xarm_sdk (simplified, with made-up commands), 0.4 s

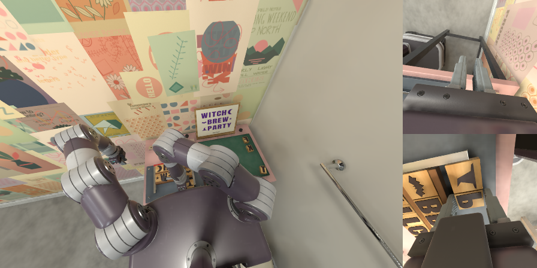R 258 52 35, 0 -1 -100, -100 -1 0, 55. L 468 408 84, 0 0 -100, 100 0 0, 17. Base. Head -12 54. Camera 14 -12 900, 57 -12 -81, -20 -98 0
right.set_servo_cartesian([257.6, 51.7, 34.7, 179.8, -0.3, -89.7])
right.set_gripper_position(496)
left.set_servo_cartesian([468.1, 408.4, 83.7, 179.9, 0.1, 90.3])
left.set_gripper_position(153)
base.move(0.0, 0.0, 0.0)
head.move(-11.6, 54.4)

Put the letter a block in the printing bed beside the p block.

right.set_servo_cartesian([259.8, -5.8, 69.0, 179.8, -0.3, -79.6])
right.set_gripper_position(524)
left.set_servo_cartesian([467.9, 408.6, 83.8, 179.9, 0.0, 90.3])
